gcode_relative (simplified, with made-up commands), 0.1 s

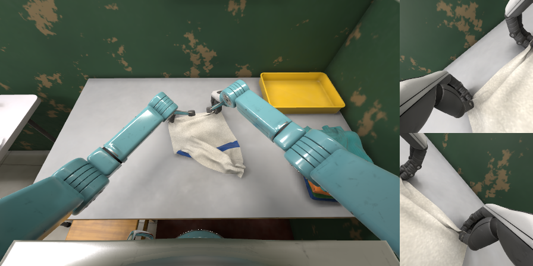R 635 -72 13, 1 0 -100, 97 24 1, 0, tips 16 43 122, 21 57 124, 5 57 124. L 588 118 14, 1 0 -100, -97 -23 -1, 0, tips 16 -42 122, 20 -56 124, 5 -56 124. Base. Head 0 56. Camera 130 0 593, 56 0 -83, 0 -100 0

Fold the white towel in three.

T1 G91 G1 X0.0 Y0.0 Z2.0
T2 G91 G1 X0.0 Y-1.0 Z2.0
